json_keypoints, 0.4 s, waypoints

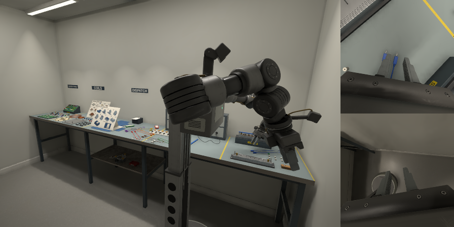R 435 -396 410, 38 20 -91, 34 -94 -6, 30. L 341 628 83, -38 -27 -88, -58 81 1, 31. Base. Camera 320 -976 659, -46 86 -21, 88 47 1
{"right": {"points": [389.7, -419.5, 518.9, 426.5, -372.6, 411.9, 443.2, -419.2, 408.7]}, "left": {"points": [386.9, 660.3, 189.4, 326.0, 648.8, 83.5, 355.5, 607.8, 83.1]}, "base": [0.0, 0.0, 0.000]}

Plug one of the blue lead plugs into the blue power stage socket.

{"right": {"points": [389.7, -419.6, 518.9, 426.5, -372.7, 411.8, 443.2, -419.3, 408.7]}, "left": {"points": [391.0, 663.7, 122.5, 329.4, 654.8, 16.8, 356.9, 612.4, 16.5]}}
